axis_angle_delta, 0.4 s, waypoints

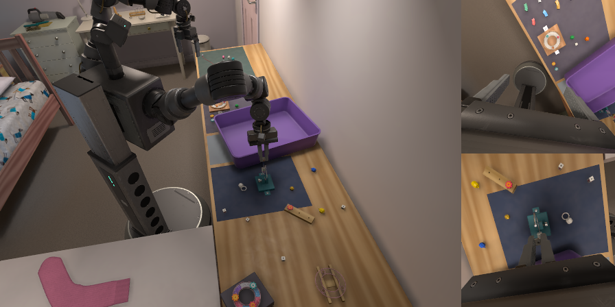R 197 -609 143, -19 -18 -97, -70 72 0, 11. L 456 -17 369, 0 0 -100, 0 -100 0, 110. Base. Camera -482 -1016 926, 55 47 -69, 59 -81 -8

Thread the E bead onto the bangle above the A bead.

right position: 0.0 0.0 -2.2; gripper: 0.8
left position: 0.0 0.0 0.0
base: -0.1 0.0 0.0
